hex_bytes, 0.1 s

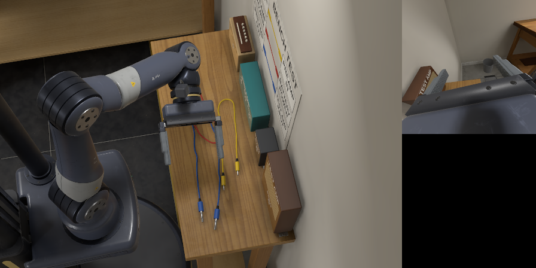R -42 1245 503, 13 31 -94, -97 -17 -19, 110. Camera 1538, -2 91 41, 100 2 0

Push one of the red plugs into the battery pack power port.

7FE8037FF802801800086
